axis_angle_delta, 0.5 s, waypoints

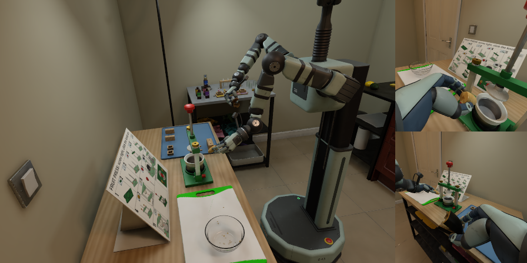R 421 -187 1057, -14 66 -73, 96 28 7, 11, tips 13 23 105, 12 55 106, 6 38 53, -8 36 48. L 588 173 993, 77 -36 -52, -42 -91 0, 22, tips 13 -22 104, 20 -56 106, 5 -57 105, -8 -34 53. Base. Camera 719 1055 1529, -5 -89 -45, -99 10 -7

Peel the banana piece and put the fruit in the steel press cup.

right position: 0.1 0.3 0.0; rotation: -0.83 0.50 0.22 0.2; gripper: 0.0; thumb: 0.0 0.9 -0.2; index: 0.1 -1.0 -0.2; middle: 0.0 -0.1 0.0; ring: 0.0 0.0 0.0
left position: 0.1 0.3 -0.2; rotation: -0.94 0.19 0.29 0.1; gripper: 1.9; thumb: 0.0 -0.2 0.0; index: 0.0 0.0 -0.1; middle: 0.0 0.0 0.0; ring: 0.0 0.0 0.1
